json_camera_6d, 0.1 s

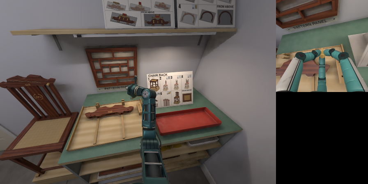R -52 6 737, -24 14 96, 80 59 12, 9, tips 0 -12 152, 12 7 152, -10 6 152. Base. Head 67 36. Camera 607, 0 -81 -59
{"arm": {"position": [-0.052, 0.006, 0.737], "rotation": [0.547, -0.797, 0.256, 0.800, 0.588, 0.118], "gripper": 0.009, "thumb": [0.000, -0.012, 0.152], "index": [0.012, 0.007, 0.152], "middle": [-0.010, 0.006, 0.152]}, "base": [0.000, 0.000, 0.000], "head": [1.167, 0.628]}

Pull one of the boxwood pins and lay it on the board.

{"arm": {"position": [-0.053, 0.007, 0.736], "rotation": [0.546, -0.798, 0.255, 0.801, 0.586, 0.118], "gripper": 0.000, "thumb": [0.000, 0.003, 0.144], "index": [-0.006, -0.003, 0.140], "middle": [0.009, -0.005, 0.139]}, "base": [0.028, 0.000, 0.037], "head": [1.166, 0.628]}
